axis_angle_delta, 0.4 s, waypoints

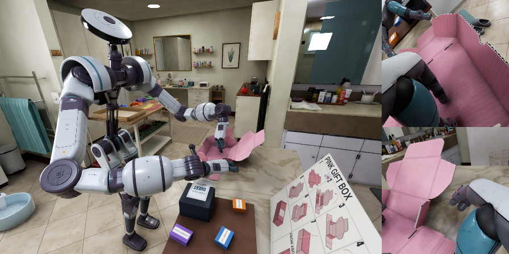R 684 -84 45, -20 69 -70, 94 33 6, 119, tips 21 -25 145, 30 142 146, 6 143 147. L 656 174 27, 16 13 -98, -6 99 12, 16, tips 21 -33 153, 23 -83 155, 9 -54 93. Base. Camera 835 -812 585, -34 86 -38, 93 36 -3

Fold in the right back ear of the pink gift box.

right position: 2.1 4.2 -1.3; rotation: -0.74 0.02 0.67 0.8; thumb: 0.0 -0.1 -0.1; index: 0.0 -0.2 0.1; middle: 0.0 -0.1 0.1
left position: 0.0 -0.3 -1.8; rotation: 0.84 0.54 0.02 1.2; gripper: 3.1; thumb: -0.1 0.0 0.0; index: -0.3 -3.3 0.1; middle: 0.0 0.0 0.0
base: 0.0 0.0 0.0
